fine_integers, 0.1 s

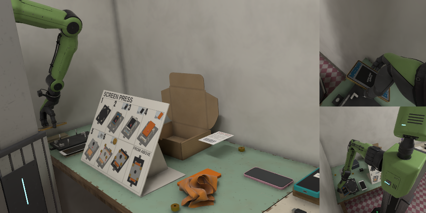R 172 -473 86, -14 10 -98, 95 -27 -16, 63, tips 15 7 124, 24 85 125, 6 85 125, -10 43 55. Base. Camera -997 624 528, 45 -86 -26, -89 -44 -10
17241,-47335,8562,-23755,-17873,787,6349,1520,672,12434,2393,8504,12535,617,8538,12496,-1012,4279,5537,0,0,0

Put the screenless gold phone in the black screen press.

17230,-47318,8595,-23756,-17867,781,4853,1600,1964,12408,2347,7819,12526,604,7894,12404,-1010,4283,5530,-166,1,-83
